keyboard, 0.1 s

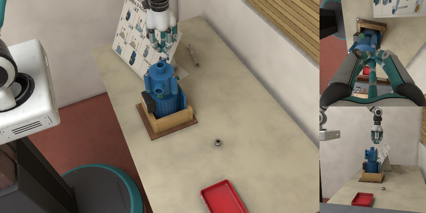R -43 645 776, -1 100 -7, 92 -1 -38, 10, tips 0 -13 146, 12 -4 147, 8 11 147, -7 10 147, -12 -4 147. Base. Camera 973, -6 78 62, 100 8 0

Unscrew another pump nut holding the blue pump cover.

> a1 w1 e3 x1
